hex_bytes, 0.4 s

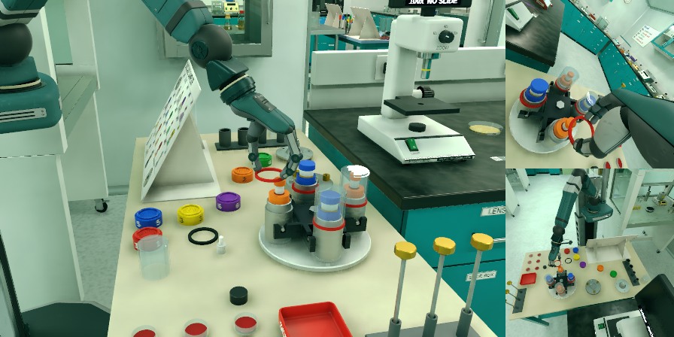R 36 312 751, -1 100 0, 91 0 -42, 40, tips 15 19 124, 21 73 125, 4 75 125. Base. Camera 485, 0 39 92, 100 0 0

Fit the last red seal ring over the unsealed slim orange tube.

8B885E8317F280D7D0BD2800800800800800800800800800800800800
